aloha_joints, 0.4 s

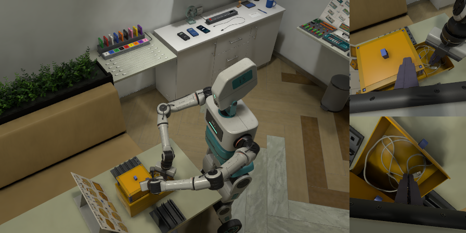R joints 80 9 -106 84 -107 66 35, 478 15 59, 16 7 -98, -70 71 -7, 3. L joints 101 25 -122 59 -22 61 -84, 590 65 242, -3 -67 -74, -100 5 0, 0. Torso joints 395. Base. Camera 886 1101 1906, -28 -63 -72, -92 39 2
[1.766, 0.439, -2.128, 1.036, -0.383, 1.057, -1.459, 0.00, 1.405, 0.166, -1.858, 1.467, -1.868, 1.148, 0.617, 0.02, 0.395, 0.000, 0.000, 0.000]

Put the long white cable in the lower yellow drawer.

[1.763, 0.436, -2.130, 1.034, -0.384, 1.055, -1.458, 0.00, 1.398, 0.166, -1.883, 1.434, -1.861, 1.114, 0.386, 0.00, 0.394, 0.000, 0.000, 0.000]
